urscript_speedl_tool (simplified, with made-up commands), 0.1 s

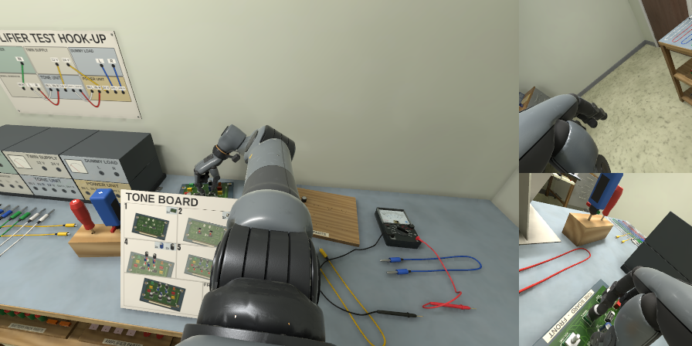R -200 546 673, -4 100 -9, -96 -6 -26, 12, tips 17 26 123, 25 66 125, 6 44 75, -13 40 67. L -532 225 -266, 0 100 0, 99 0 -12, 96, tips 17 13 122, 29 -106 123, 6 -107 125, -18 -107 121. Base. Head -83 35. Camera 609, 0 58 82, 100 0 0

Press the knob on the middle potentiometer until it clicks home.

right: speedl(in_tool([0.023, -0.018, -0.098, -0.02, 0.00, 0.06]), a=5)
right: rq_move(210)
right: set_thumb([0.000, 0.000, 0.000])
right: set_index([0.000, 0.000, 0.000])
right: set_middle([0.000, 0.000, 0.000])
right: set_ring([0.000, 0.000, 0.000])
left: speedl(in_tool([0.000, 0.000, 0.000, 0.00, 0.00, 0.00]), a=5)
left: rq_move(0)
left: set_thumb([0.000, 0.000, 0.000])
left: set_index([0.000, 0.000, 0.000])
left: set_middle([0.000, 0.000, 0.000])
left: set_ring([0.000, 0.000, 0.000])
set_base([0.000, 0.000, 0.00])
set_head([0.00, 0.00])
